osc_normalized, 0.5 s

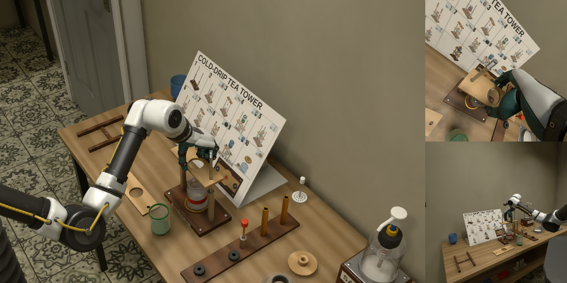R 513 -470 186, -9 -1 -100, 90 -42 -8, 54, tips 15 13 124, 22 83 126, 4 83 126, -10 42 57, -22 42 52. Base. Camera -324 -979 1148, 65 36 -67, 48 -88 0

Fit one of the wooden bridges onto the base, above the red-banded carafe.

[-0.003, 0.001, -0.178, 0.000, 0.000, 0.000, 0.18, 0.000, 0.000, 0.000, 0.000, 0.000, 0.000, 0.000, 0.000, 0.000, 0.000, 0.000, 0.000, 0.000, 0.000, 0.000, 0.000, 0.000, 0.000]
